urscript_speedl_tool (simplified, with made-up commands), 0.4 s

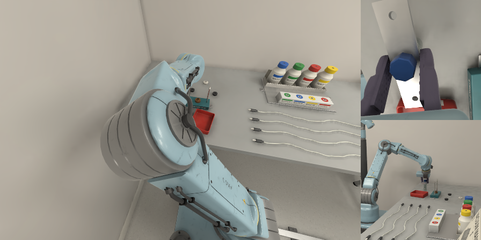R -43 413 412, -38 92 8, 20 0 98, 32. Camera 489, 0 79 61, 100 0 0

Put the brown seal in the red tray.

speedl(in_tool([0.000, 0.000, 0.000, 0.00, 0.00, 0.00]), a=5)
rq_move(99)
